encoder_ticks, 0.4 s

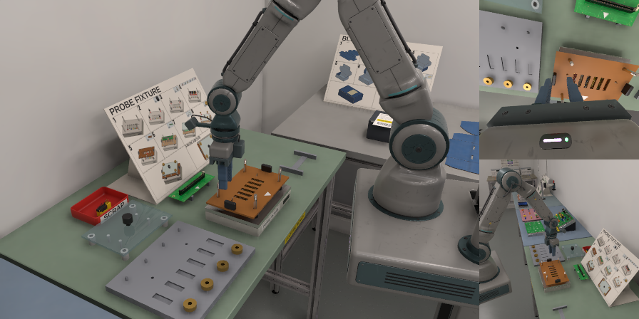R joints 4 27 6 120 -5 33 5, 487 11 139, 1 0 -100, 2 -100 0, 30. Torso joints 610. Base. Camera 204 920 725, 23 -84 -48, -97 -26 0
2094,2352,2122,3417,1986,2422,2109,30,610,0,0,2048

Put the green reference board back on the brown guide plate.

2246,2447,2210,3241,1911,2517,1721,30,610,0,0,2048
